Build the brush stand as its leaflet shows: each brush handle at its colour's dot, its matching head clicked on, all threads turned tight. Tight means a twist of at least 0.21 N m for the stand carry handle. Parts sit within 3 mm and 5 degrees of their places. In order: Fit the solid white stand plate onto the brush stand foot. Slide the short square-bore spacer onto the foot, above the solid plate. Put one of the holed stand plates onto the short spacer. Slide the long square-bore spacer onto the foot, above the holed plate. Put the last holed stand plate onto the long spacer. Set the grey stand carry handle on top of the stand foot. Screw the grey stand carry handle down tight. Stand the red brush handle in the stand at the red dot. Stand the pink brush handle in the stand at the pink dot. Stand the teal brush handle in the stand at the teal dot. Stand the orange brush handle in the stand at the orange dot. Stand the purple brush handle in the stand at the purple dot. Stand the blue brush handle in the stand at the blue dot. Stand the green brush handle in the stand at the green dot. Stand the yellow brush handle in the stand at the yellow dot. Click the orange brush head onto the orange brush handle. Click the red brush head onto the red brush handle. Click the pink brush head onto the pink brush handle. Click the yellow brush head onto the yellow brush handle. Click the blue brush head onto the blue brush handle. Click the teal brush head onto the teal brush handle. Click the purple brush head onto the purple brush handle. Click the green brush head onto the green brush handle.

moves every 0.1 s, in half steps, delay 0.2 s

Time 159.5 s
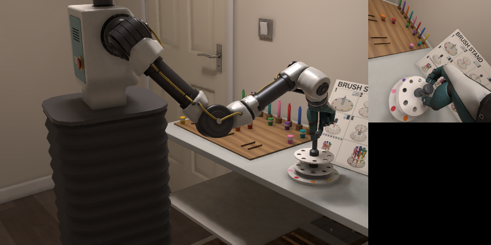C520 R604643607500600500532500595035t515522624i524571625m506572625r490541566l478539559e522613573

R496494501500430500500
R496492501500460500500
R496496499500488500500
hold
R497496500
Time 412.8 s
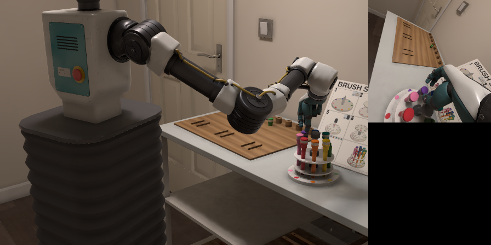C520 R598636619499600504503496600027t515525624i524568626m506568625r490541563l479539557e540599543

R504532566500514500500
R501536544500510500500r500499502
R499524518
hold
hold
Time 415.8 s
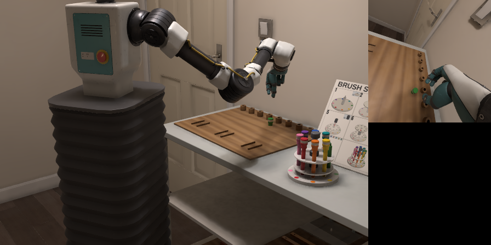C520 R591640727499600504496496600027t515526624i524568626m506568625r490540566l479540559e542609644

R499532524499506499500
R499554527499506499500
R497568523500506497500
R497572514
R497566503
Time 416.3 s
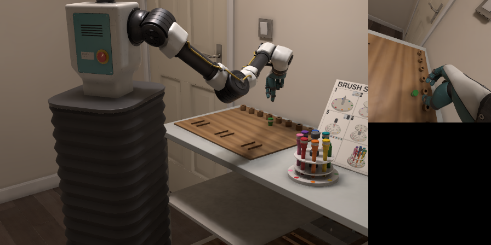C520 R591650732499600503500497600033t515523624i524571626m506571625r490540566l479540559e537613652

R499552499
R497534497
R497514500
R496502499500500500500
hold
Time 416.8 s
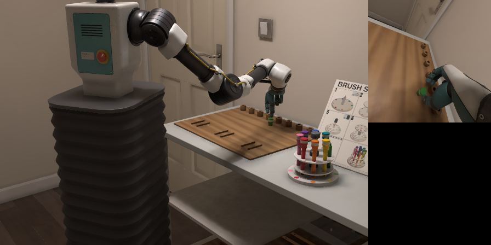C520 R591665734500600503501497600033t515523624i524571626m506571625r490540566l479540559e534616655

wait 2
R499496499
R499502499
R499514496
R499522496
R499524496
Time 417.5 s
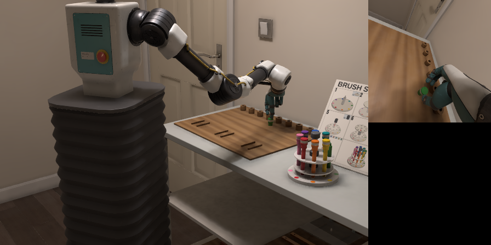C520 R591667733500600503501497600033t515523624i524571626m506571625r490540566l479540559e534616655

R497516497
hold
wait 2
R497496500t500505500i500494500m500496500
R497496500500502500500
Ri500494500m500496500
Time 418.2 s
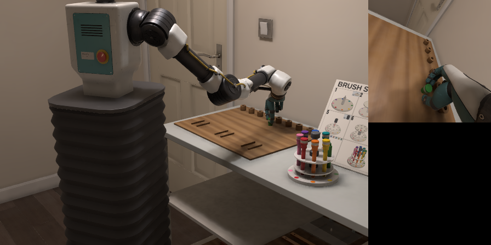C520 R591671733500600503501497600033t515523624i524571626m506571625r490540566l479540559e533616656

Rt500504500i500494500m500496500
Ri500494500m500496500
Rt500503500i500494499m500496500
Rt500499500i500499499m500495500
R499492499
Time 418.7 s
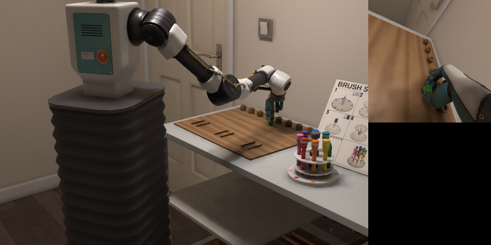C520 R591671733500600503502497600019t515528624i524562626m506564625r490540566l479540559e533616656

R499474499m500495500
R497452500t501508498i499497499m500499499r500500499
R497430497t501517495i498493498m500496497r500500497l500500498
R497414497t501515496
R500406497500502500500t501515496i499492498m499494497r500500497l501500497
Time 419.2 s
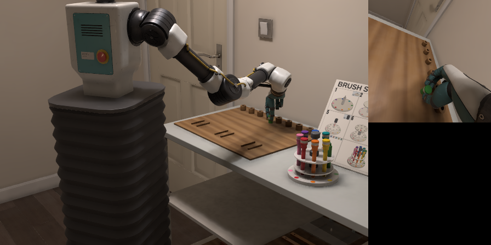C520 R591665733500600503502497600018t515528624i524561625m506561625r490540566l479540559e534615653

R503404497500506500500t501517495i499490497m499492497r500500497
R507406499501512501500t502518495i498489497r500500497l501501498
R508410497501516501500m500492497r500500497l500500498
R510420496500516500500r500500497l500500498
R508436497500514500500l500500498
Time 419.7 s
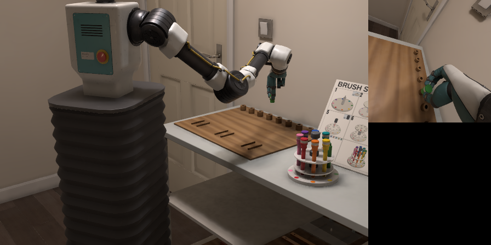C520 R593640732500600504508496600015t515530624i524560625m506560625r490540561l479540555e540610650

R504462499t501518494r500501498l500501498
hold
R496496499
Rr499501499l500501498
hold
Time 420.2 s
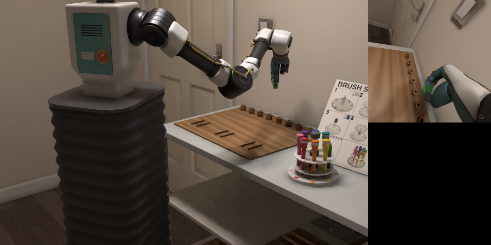C520 R595629732500600504516496599015t514530624i523560626m506561625r491540558l479541552e542608650

B500500494
Rr500501499 B500500482
B500500470
B500500459
B500500449
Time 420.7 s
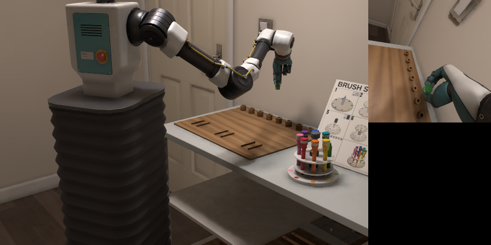C520 R598629724501600504521496598015t514530624i523560626m506561625r490542556l478542551e542608645

B500500440
R497496500 B501500433
B501500428
B500500425
B500500425
